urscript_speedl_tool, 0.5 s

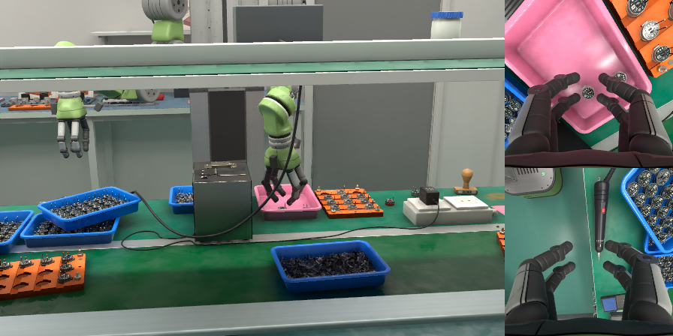R -500 369 1502, 1 100 0, 1 0 -100, 47, tips 18 -31 146, 18 31 146, -18 31 146, -18 -31 146. L 84 480 1405, 10 98 14, 82 0 -57, 26, tips 18 21 147, 18 -21 146, -18 -21 146, -18 21 147. Base. Camera 525, 0 27 96, 100 1 0

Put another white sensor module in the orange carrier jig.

speedl(in_tool([0.000, 0.000, 0.000, 0.00, 0.00, 0.00]), a=5) # right
rq_move(160) # right
set_thumb([0.000, 0.000, 0.000]) # right
set_index([0.000, 0.000, 0.000]) # right
set_middle([0.000, 0.000, 0.000]) # right
set_ring([0.000, 0.000, 0.000]) # right
speedl(in_tool([-0.007, 0.000, 0.037, 0.00, 0.00, 0.00]), a=5) # left
rq_move(224) # left
set_thumb([0.000, -0.013, 0.000]) # left
set_index([0.000, 0.010, -0.001]) # left
set_middle([0.000, 0.009, -0.001]) # left
set_ring([0.000, -0.009, 0.000]) # left
set_base([0.000, 0.000, 0.000])
